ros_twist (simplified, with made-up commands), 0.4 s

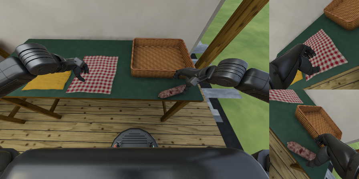R 388 -254 919, 0 0 -100, 95 32 0, 82, tips 15 -2 124, 21 95 126, 4 95 125, -12 95 122, -28 96 106. L 419 272 956, 0 0 -100, -100 0 0, 43, tips 15 -18 125, 21 -76 125, 4 -76 125, -12 -77 122, -27 -79 109. Base. Head 0 54. Camera 97 0 1332, 52 0 -85, 0 -100 0

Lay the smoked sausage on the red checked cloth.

right_twist: {linear: {x: 0.016, y: -0.006, z: -0.136}, angular: {x: 0.00, y: 0.01, z: 0.00}}
right_gripper: {position: 0.074}
right_thumb: {thumb_x: 0.000, thumb_y: 0.017, thumb_z: 0.001}
right_index: {index_x: 0.000, index_y: -0.006, index_z: 0.001}
right_middle: {middle_x: 0.000, middle_y: -0.005, middle_z: 0.000}
right_ring: {ring_x: 0.000, ring_y: -0.008, ring_z: 0.000}
right_little: {little_x: -0.001, little_y: -0.003, little_z: 0.001}
left_twist: {linear: {x: 0.000, y: 0.000, z: 0.000}, angular: {x: 0.00, y: 0.00, z: 0.00}}
left_gripper: {position: 0.043}
left_thumb: {thumb_x: 0.000, thumb_y: 0.000, thumb_z: 0.000}
left_index: {index_x: 0.000, index_y: 0.000, index_z: 0.000}
left_middle: {middle_x: 0.000, middle_y: 0.000, middle_z: 0.000}
left_ring: {ring_x: 0.000, ring_y: 0.000, ring_z: 0.000}
left_little: {little_x: 0.000, little_y: 0.000, little_z: 0.000}
cmd_vel: {linear: {x: 0.000, y: 0.000}, angular: {z: 0.000}}
head: {pan: 0.00, tilt: 0.00}
